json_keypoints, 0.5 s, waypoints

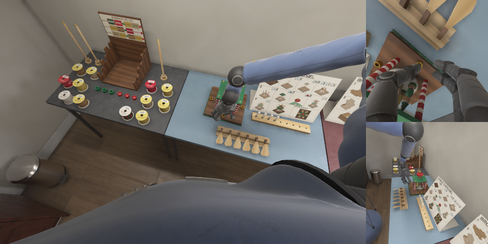R 600 -323 89, 17 -9 -98, -19 97 -12, 29, tips 0 -26 177, 15 25 178, -15 25 178. Base. Camera 122 -16 930, 48 -6 -88, -12 -99 0
{"arm": {"points": [579.9, -312.3, 206.8, 605.0, -347.4, 92.1, 595.6, -299.4, 86.0], "thumb": [0.0, -26.4, 177.0], "index": [15.2, 25.4, 178.2], "middle": [-15.2, 25.3, 178.1]}, "base": [0.0, 0.0, 0.000]}

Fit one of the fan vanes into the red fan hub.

{"arm": {"points": [558.4, -308.6, 206.6, 594.4, -335.4, 92.6, 557.0, -304.3, 84.1], "thumb": [0.0, -26.5, 176.9], "index": [15.2, 25.6, 178.2], "middle": [-15.2, 25.5, 178.1]}}
